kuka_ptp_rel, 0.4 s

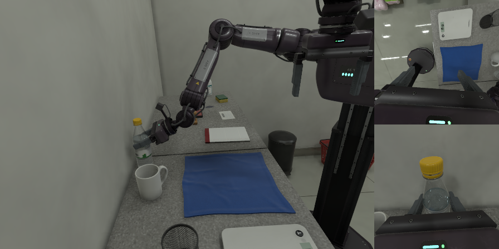R joints -65 127 16 85 -14 -46 -23, 626 -588 122, 69 -62 -38, -67 -74 0, 59. L joints 155 -2 -129 93 -42 63 -137, 441 -35 362, 0 0 -100, 56 -83 0, 110. Torso joints 786. Camera 988 81 519, -62 -66 -42, -70 71 -8

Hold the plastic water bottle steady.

R: PTP_REL {A1 13.44, A2 -3.34, A3 -6.80, A4 11.96, A5 0.10, A6 -3.01, A7 -4.91}
R: GRIP(53.2)
L: PTP_REL {A1 0.18, A2 0.37, A3 0.06, A4 0.44, A5 -0.03, A6 -0.15, A7 0.03}
